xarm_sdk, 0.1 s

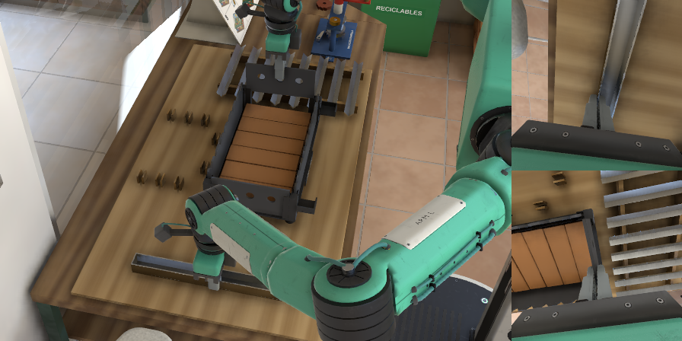R 559 -129 157, -4 -1 -100, 8 -100 0, 4. L 539 390 29, 0 0 -100, 8 -100 0, 2. Base. Camera 252 1129 1121, 19 -68 -71, -96 -29 2
right.set_servo_cartesian([558.6, -129.2, 157.3, 179.8, 2.0, 4.8])
right.set_gripper_position(30)
left.set_servo_cartesian([539.3, 389.5, 29.4, 180.0, 0.0, 4.6])
left.set_gripper_position(16)
base.move(0.0, 0.0, 0.0)

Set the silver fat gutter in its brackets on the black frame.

right.set_servo_cartesian([557.4, -129.4, 152.0, 179.7, 0.6, 4.8])
right.set_gripper_position(0)
left.set_servo_cartesian([539.2, 389.6, 29.5, 179.9, 0.0, 4.7])
left.set_gripper_position(0)
base.move(0.1, 0.1, 0.0)
